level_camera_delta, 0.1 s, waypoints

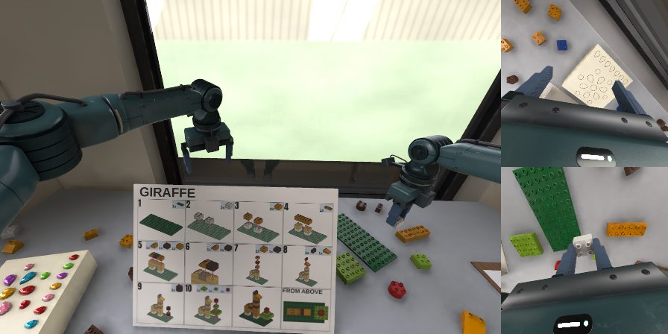R 401 410 406, 1 100 0, 89 -1 46, 30. L -122 306 524, -9 98 19, 89 -1 46, 110. Base. Camera 1255, 0 52 86, 100 0 0

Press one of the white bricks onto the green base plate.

R500500500500500500470 L501500500500500500500 B505523501
